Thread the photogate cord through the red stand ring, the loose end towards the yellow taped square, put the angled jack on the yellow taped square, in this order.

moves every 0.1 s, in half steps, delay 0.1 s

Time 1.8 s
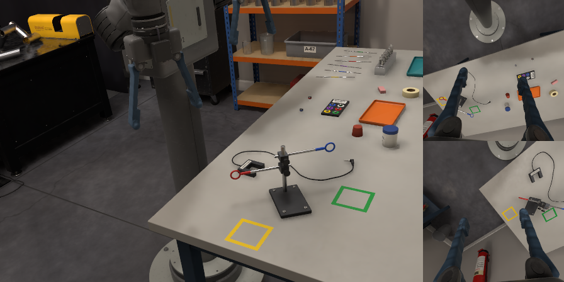C528 R466585445500600500586500552124e485504525 L518583566500600500585500552124e571525631

hold
R504500500500492500500 L497504497502494501500
R513502501500480500500 L493510491503484503500
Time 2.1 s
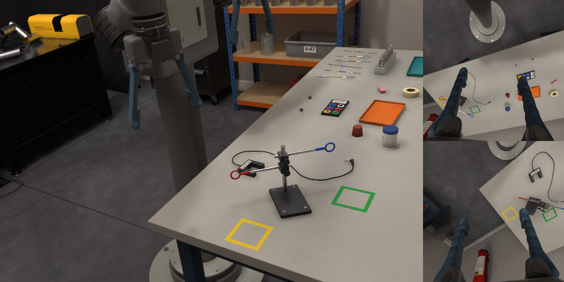C528 R466585445500600500585500553124e485504525 L518583566500600500585500553124e571525630

R528504500500456500500 L485524479504464506500
R546508503500428500460e486480507 L475538466507440509500
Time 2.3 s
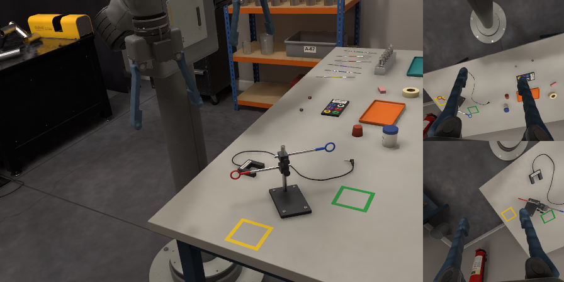C528 R467585445500600500580500560124e485503525 L517584564498600501581501559124e570526629

R561510503500402500460e479474509 L467552453507420514500
R572512503500384500460e474470505 L460562443508406518500
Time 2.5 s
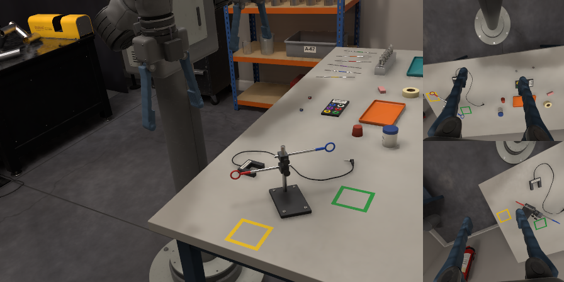C528 R471586445500600500568500574095e484502525 L515587562496600503571501570124e570528626

R578514503500374500460e472472500 L458566438505398519500
R580514504500370500460e472476495 L456568437504394523500
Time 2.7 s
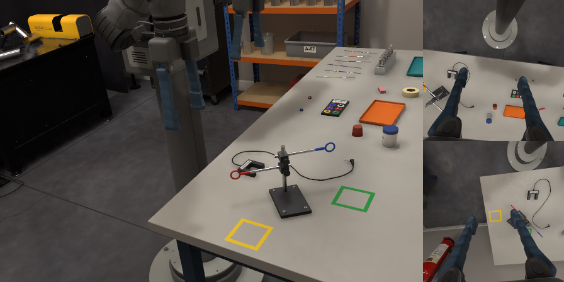C528 R477587446500600500539500592084e482500526 L512592557490599503549502587124e571533621

R580512504501368498460e487490495 L455568435500394522500
R580512504501370498460e507508498 L455568435496394522500
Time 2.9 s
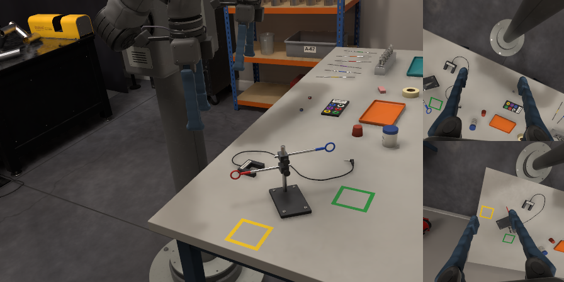C528 R485588446499600500492500600049e479498525 L508599550482598499512503599124e571546616

R582514504501370498476e519518501 L455568433491394522500
R581516506498370499500e526524504 L454568430487392521500
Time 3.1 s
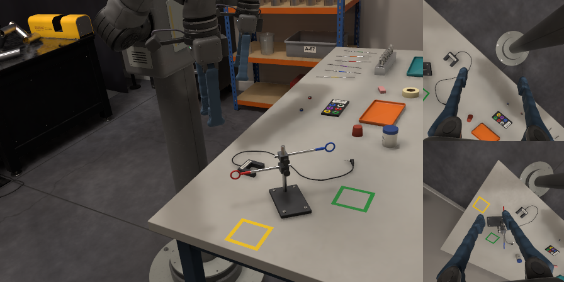C528 R492589447500600501456499590044e481499525 L504605545478597491482505598124e571554614

R582516509498368499500e532528506 L453568423483392521500
R584516511501368498500e530528505 L449568417480394518500
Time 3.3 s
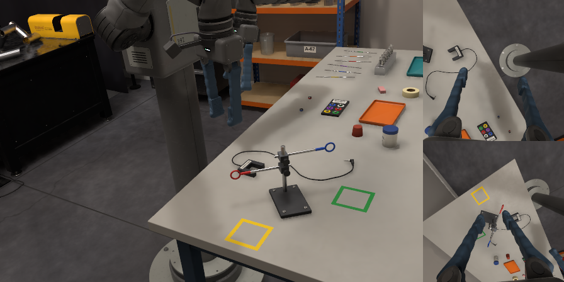C528 R497590447499600500433500574040e482500525 L501609540477596483459506591124e571559613

R585516514501368498500e530530505 L446566412476398516500e463600457
R584520516501370498500e529530507 L444562407475404514500e448590445
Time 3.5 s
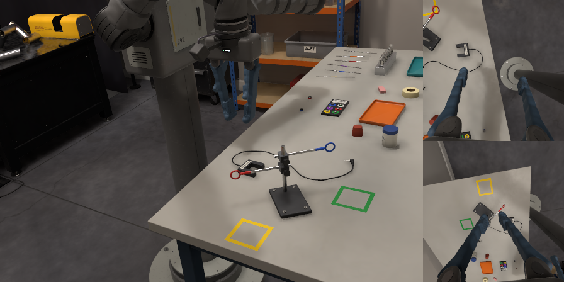C528 R506592448499600500406499534025e486504526 L496617531480593469428508569124e568571609

R586520521501370498500e531532510 L439556403472414511500e438560433
R587522524500370500500e530532512 L438550400471426508500e435514420
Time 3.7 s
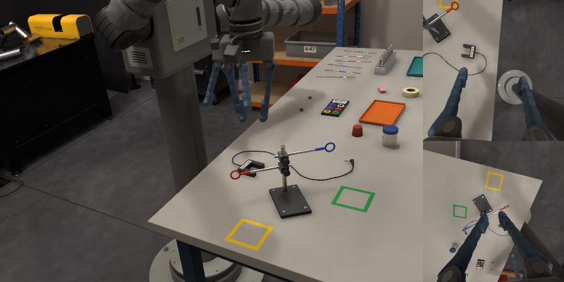C528 R513594450500600500400500497025e488507527 L492622523487590458412509547124e563578603

R588522528500368500500e532534512 L437542398471440503500e429476412
R589524531499368497500e531534514 L436534395471452502500e422454409
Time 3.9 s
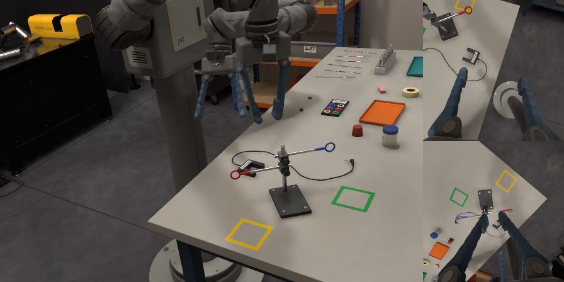C528 R518595452499600500405499470025e490508527 L488625517493587452406510532124e560579600

R591526536501368498500e531536514 L436528395472462500500e413444410
R590526538501368498500e531538514 L436526395473468498500e402440412
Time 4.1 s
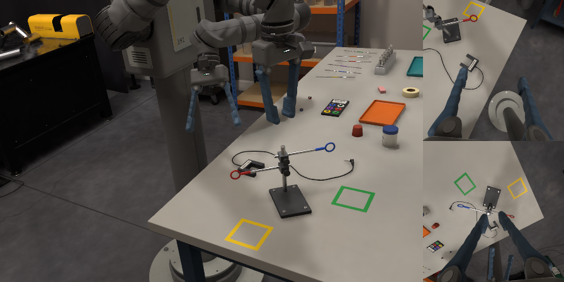C528 R528598455500600500430500429025e494513529 L481629506501582443402512515124e550573588

R591528542501368498500e531540514 L439524403475474497500e400454422
R593528543501370498500e529540514 L448520413478478496500e405480437
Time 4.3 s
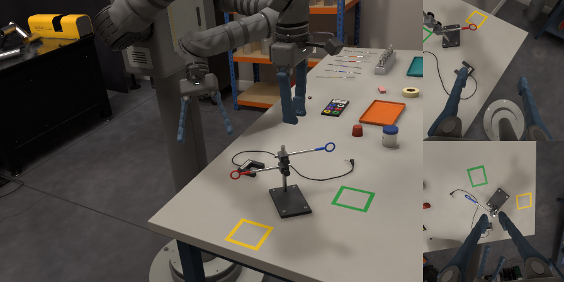C528 R535600459499600500461500408025e496516530 L476631497507578438401513506124e542568581

R594532546501370498500e527544513 L460514433482484497500e425498455
R593534547500370500500e530550512 L475510454488490497500e448504473
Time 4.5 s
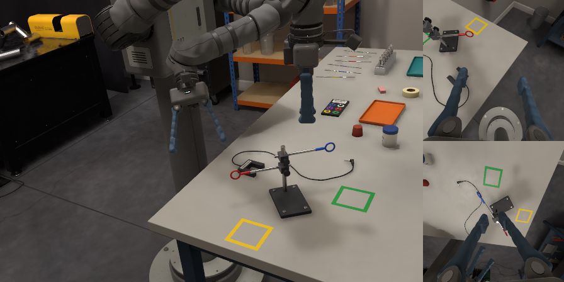C528 R543602463500600500498500400025e499520531 L472632491511575435401514500124e535568576

R593538547500368500500e531556510 L487504473492494499500
R592544549500368500500e528560507
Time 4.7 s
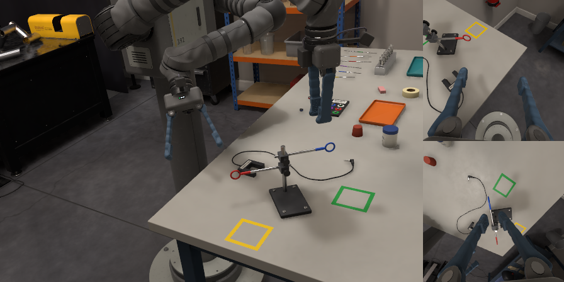C528 R549605466499600500526500403025e500522531 L471633489513573433401515497124e533568575

R590560549500370500500e528570505
R588578550498372499500e526576499
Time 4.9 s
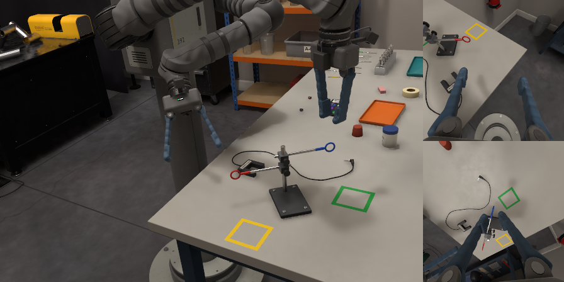C528 R558609471499600500567500426025e504530532 L470633488513573433401515496124e531568575

R573602544497392501500e528584507 L500500500
R553622534495418502500
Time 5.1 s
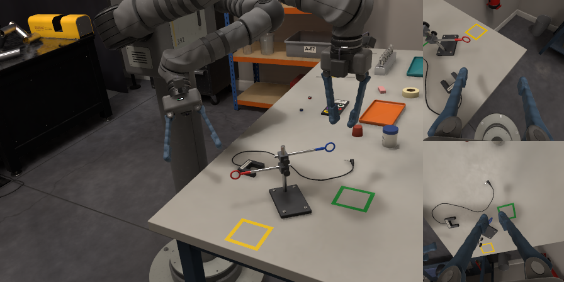C528 R564615474499600499585500447025e505534532 L470633488513572432401515496124e531568575

R530628523493448502500
R515622517493468502500
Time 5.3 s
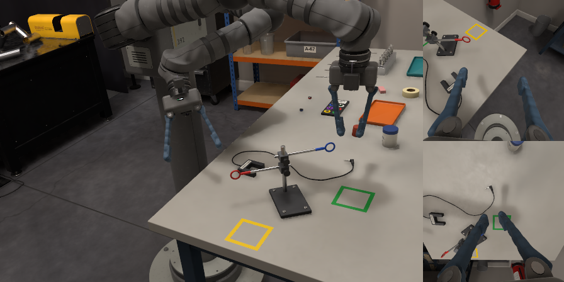C528 R568628477498600497596501471025e508544533 L470633488513572432401515496124e531568575

R508596512494482500500
R504568506
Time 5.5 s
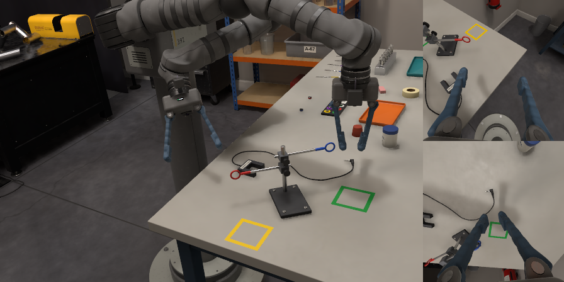C528 R569637479498600495597501477025e509549534 L470633488513572432401515496124e531568575

R503540503496494499500
hold
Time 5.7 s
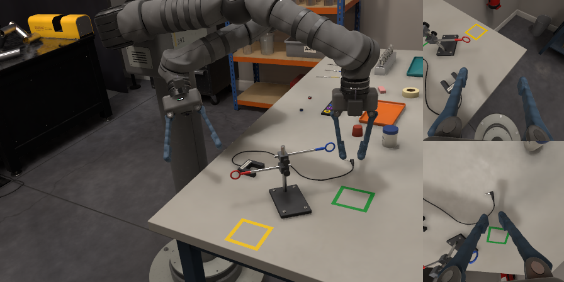C528 R569642479498600494598501479025e509551534 L470633488513572432401515496124e531568575

hold
hold
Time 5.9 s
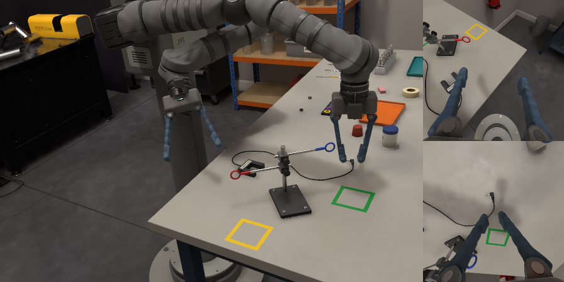C528 R569642479498600493598500480025e509552534 L470633488513572432401515496124e531568575

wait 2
R502502501
R504510506500502500500
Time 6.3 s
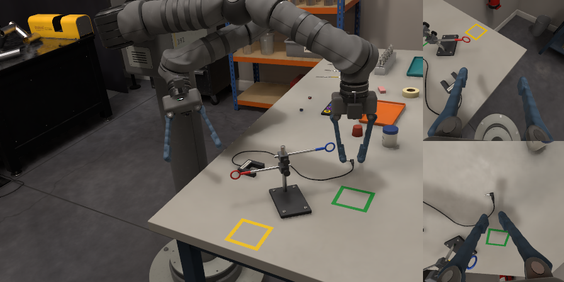C528 R569642479499600493598500480025e509552535 L470633488513572432401515496124e531568575

R509522514497504501500e500510500
R512534520
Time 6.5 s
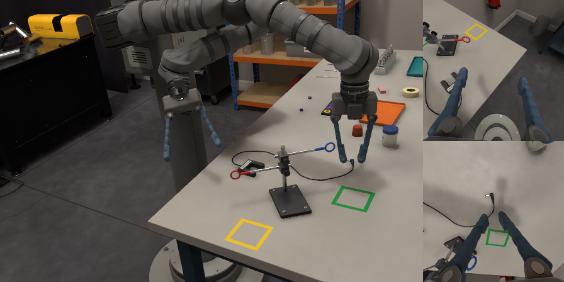C528 R570644480498600493598500479025e509552535 L470633488513572432401515496124e531568575

R512542520497504501500
R508538512
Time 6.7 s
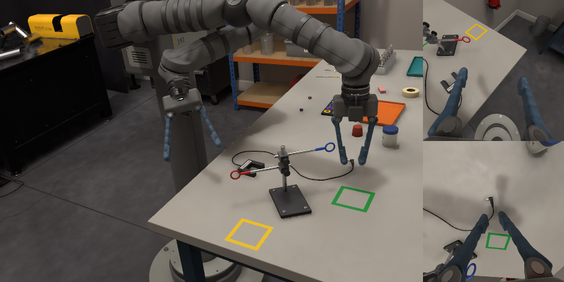C528 R571647482498600492598500478025e510554535 L470633488513572432401515496124e531568575

R504526506
R502514501
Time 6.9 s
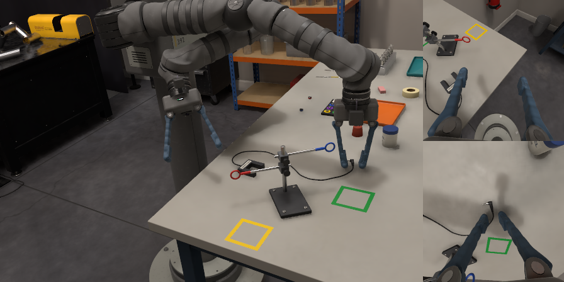C528 R571650482497600492597501477025e510557534 L470633488513572432401515496124e531568575

hold
hold
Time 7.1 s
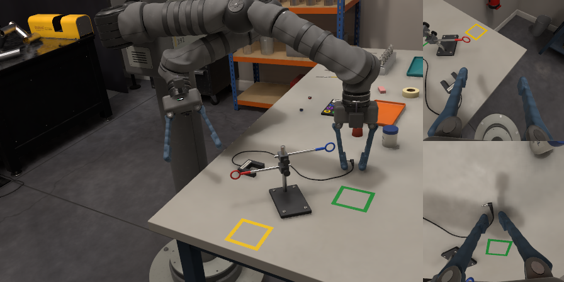C528 R572651482498600492597500477025e510557534 L470633488513572432401515496124e531568575

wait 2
R500504500
R500508500498500499475
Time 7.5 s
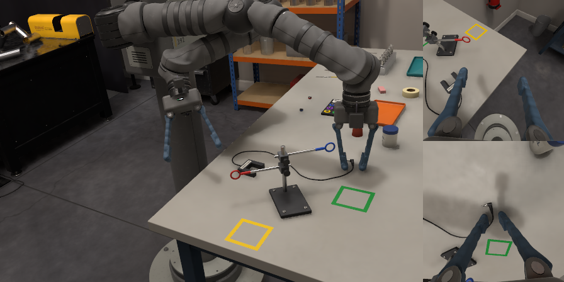C528 R572651482498600492597500477025e510557534 L470633488513572432401515496124e531568575

hold
R499506502
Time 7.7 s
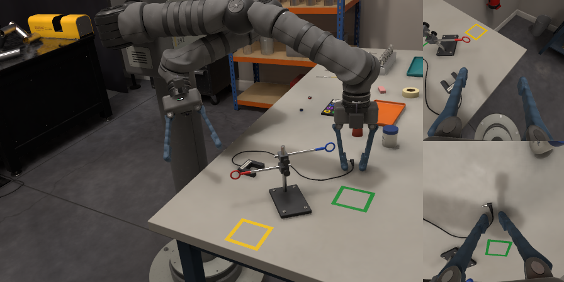C528 R572651482498600491597500477025e510557535 L470633488513572432401515496124e531568575

hold
hold
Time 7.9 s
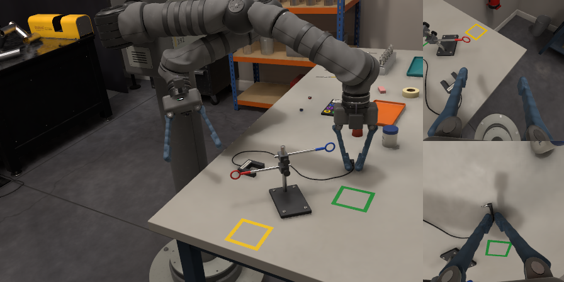C528 R572652482498600491597500477000e510557535 L470633488513572432401515496124e531568575

hold
R500500500
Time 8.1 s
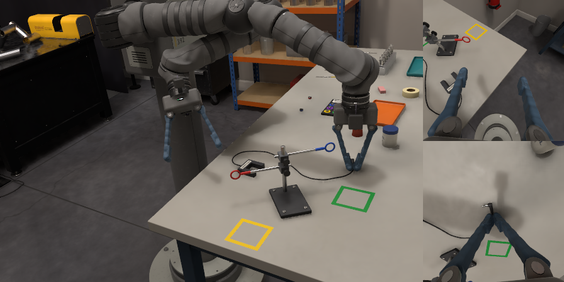C528 R572652483498600491597500477000e510557535 L470633488513572432401515496124e531568575

R499494502503504499500
R497486503508508497500
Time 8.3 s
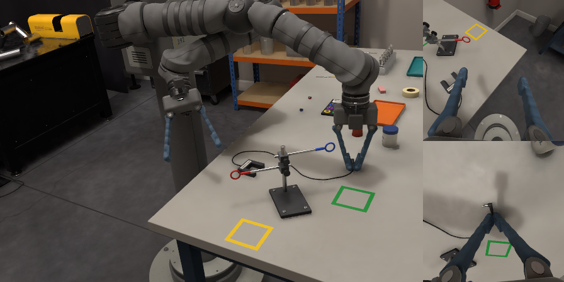C528 R572652483498600491597500477000e510557535 L470633488513572432401515496124e531568575

R493468508515520495500
R484454513521532495500
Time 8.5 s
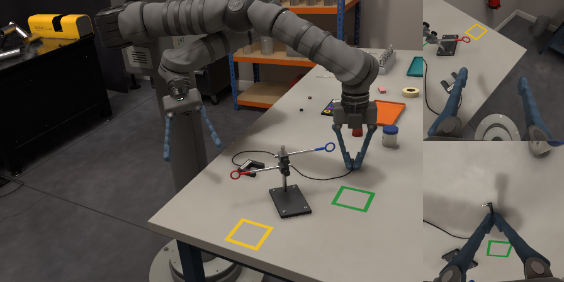C528 R571650483499600494596499473000e510555534 L470633488513572432401515496124e531568575

R472446523529554497500e495454496
R460446531533570502500
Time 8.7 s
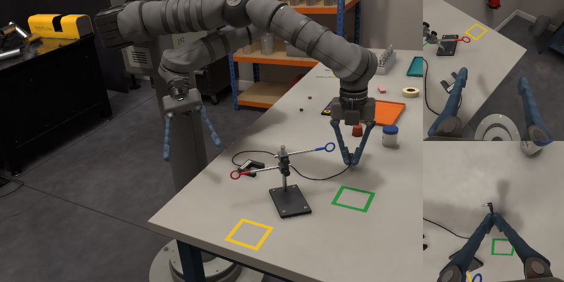C528 R570646484500600499594500465000e509553534 L470633488513572432401515496124e531568575

R451452532534582507500
R446460533532586512500
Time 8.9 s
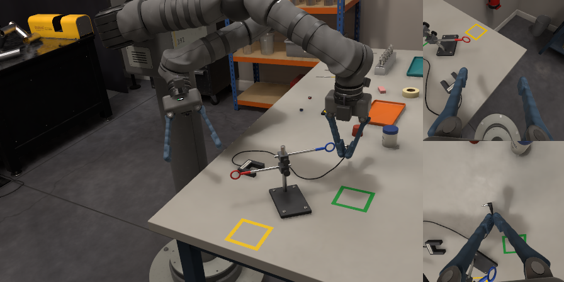C528 R565641487501599511581506441000e509547535 L470633488513572432401515496124e531568575

R443468529529588518500
R441474529525590523500
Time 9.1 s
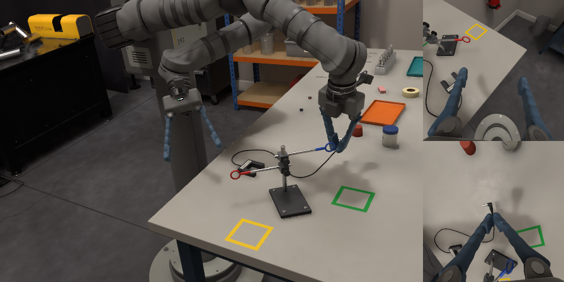C528 R562639489501598518568512428000e509545535 L470633488513572432401515496124e531568575

R440478526524590527500e495474502
R440480521521588528500e493470502
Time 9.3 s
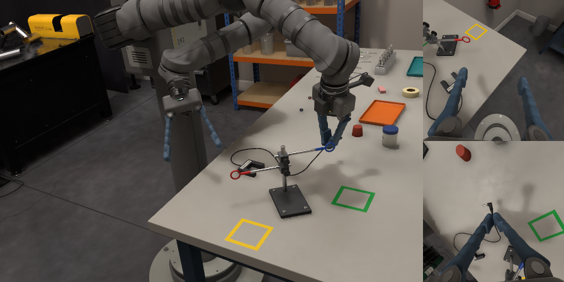C528 R556636492500596526539524411000e508542536 L470633488513572432401515496124e531568575

R437484518518588531500e491466496
R437486514515588532500e491468496
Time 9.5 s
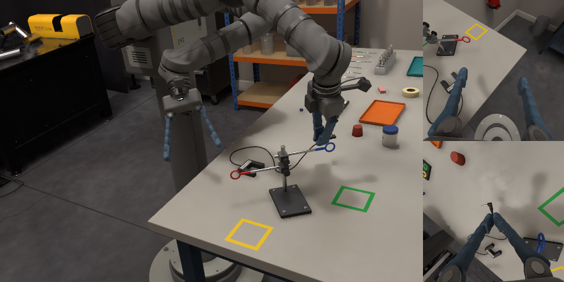C528 R550635493500595532514531406000e507539536 L470633488513572432401515496124e531568575

R437488512512588535500e491468496
R436490509509588536500e489466496
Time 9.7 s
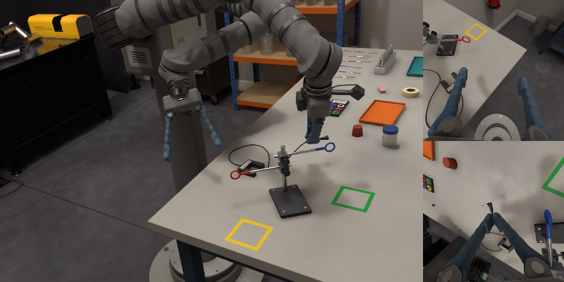C528 R545633494500594535486535407000e507536536 L470633488513572432401515496124e531568575

R436492505507586537500e489468496
R435494502505586536500e490470498
